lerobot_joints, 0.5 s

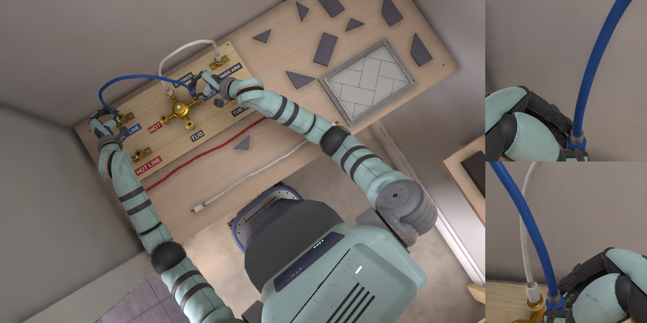R joints 39 15 -17 85 44 -63 79, 622 -58 128, 21 72 -66, 96 -28 0, 13, tips 14 26 105, 18 51 106, 4 50 105. L joints 49 16 -7 60 33 -49 74, 726 170 129, 44 -61 -66, -84 -54 -6, 12, tips 13 -25 105, 17 -50 106, 3 -49 106. Torso joints 315. Base. Camera 294 19 1147, 7 -6 -100, -63 -78 0
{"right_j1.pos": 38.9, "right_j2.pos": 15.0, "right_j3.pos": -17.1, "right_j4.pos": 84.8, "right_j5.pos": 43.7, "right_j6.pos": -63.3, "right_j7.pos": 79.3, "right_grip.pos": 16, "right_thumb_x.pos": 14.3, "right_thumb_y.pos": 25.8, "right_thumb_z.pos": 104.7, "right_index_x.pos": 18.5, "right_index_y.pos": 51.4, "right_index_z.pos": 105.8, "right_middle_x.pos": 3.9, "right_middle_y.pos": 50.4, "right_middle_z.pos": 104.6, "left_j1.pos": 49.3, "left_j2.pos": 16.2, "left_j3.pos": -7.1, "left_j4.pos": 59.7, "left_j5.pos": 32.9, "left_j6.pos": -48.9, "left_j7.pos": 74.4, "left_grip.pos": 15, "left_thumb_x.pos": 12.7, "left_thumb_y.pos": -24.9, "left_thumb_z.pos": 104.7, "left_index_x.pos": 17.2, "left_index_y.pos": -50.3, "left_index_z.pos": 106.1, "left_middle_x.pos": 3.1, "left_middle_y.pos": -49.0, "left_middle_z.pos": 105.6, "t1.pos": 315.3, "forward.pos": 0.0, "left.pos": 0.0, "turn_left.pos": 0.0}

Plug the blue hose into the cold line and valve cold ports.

{"right_j1.pos": 38.1, "right_j2.pos": 15.0, "right_j3.pos": -17.1, "right_j4.pos": 84.4, "right_j5.pos": 43.3, "right_j6.pos": -61.0, "right_j7.pos": 78.1, "right_grip.pos": 0, "right_thumb_x.pos": 15.9, "right_thumb_y.pos": 44.0, "right_thumb_z.pos": 98.6, "right_index_x.pos": 17.4, "right_index_y.pos": 40.0, "right_index_z.pos": 101.9, "right_middle_x.pos": 3.9, "right_middle_y.pos": 43.7, "right_middle_z.pos": 102.0, "left_j1.pos": 49.1, "left_j2.pos": 16.1, "left_j3.pos": -7.3, "left_j4.pos": 59.1, "left_j5.pos": 32.5, "left_j6.pos": -48.2, "left_j7.pos": 74.0, "left_grip.pos": 1, "left_thumb_x.pos": 13.6, "left_thumb_y.pos": -43.0, "left_thumb_z.pos": 98.7, "left_index_x.pos": 17.4, "left_index_y.pos": -37.3, "left_index_z.pos": 101.0, "left_middle_x.pos": 3.6, "left_middle_y.pos": -42.6, "left_middle_z.pos": 102.8, "t1.pos": 315.4, "forward.pos": -0.2, "left.pos": 0.0, "turn_left.pos": 0.0}
